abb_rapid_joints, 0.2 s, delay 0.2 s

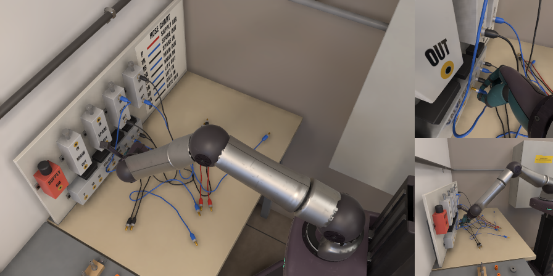R joints 8 71 3 62 111 -46 -22, 729 -203 63, 48 -12 -87, -24 -97 0, 2, tips 15 34 125, 16 57 126, 7 45 63, -10 43 56, -22 42 51. Torso joints 792. Base. Camera 245 507 1280, 16 -57 -80, -96 -27 0
MoveAbsJ [7.7,71.4,2.5,62.3,110.8,-46.2,-22.1], vmax, fine, tool0;
g_MoveTo 1.9;
Set_thumb [15.2,34.1,124.6];
Set_index [15.8,57.0,125.8];
Set_middle [6.8,44.9,63.1];
Set_ring [-9.9,43.1,55.8];
Set_little [-22.0,42.0,50.6];
Set_torso [791.5];
Set_base [0.0,0.0,0.0];

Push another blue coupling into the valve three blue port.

MoveAbsJ [7.8,71.7,2.7,61.6,111.0,-46.4,-22.5], vmax, fine, tool0;
g_MoveTo 0.0;
Set_thumb [18.2,49.8,119.6];
Set_index [17.9,42.5,120.6];
Set_ring [-10.0,43.3,55.8];
Set_little [-21.6,42.0,50.5];
Set_base [0.2,-0.1,0.0];
